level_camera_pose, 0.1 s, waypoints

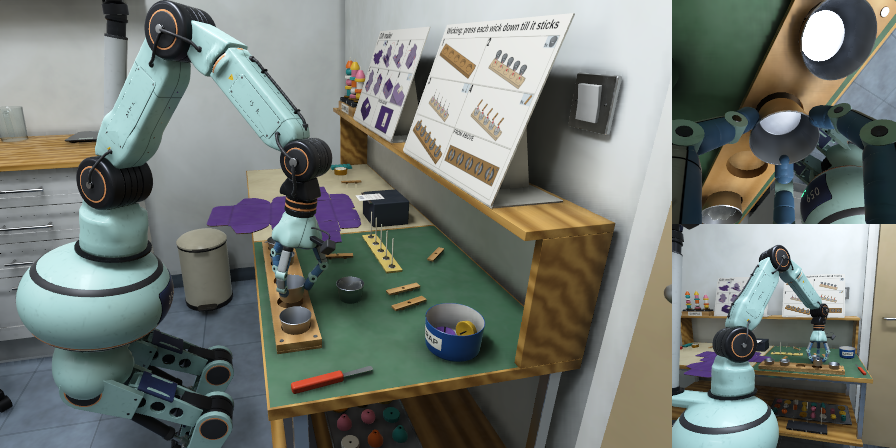R -93 440 776, -15 99 -4, -97 -16 -20, 50, tips 0 -32 146, 29 16 146, -29 17 146. Base. Camera 503, 0 38 93, 100 1 0
R477610444485599496403484480050t500500500i500500500m500500500 B500500500

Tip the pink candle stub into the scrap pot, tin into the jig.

R476610444483599497404483480035t500508498i490495497m511494497
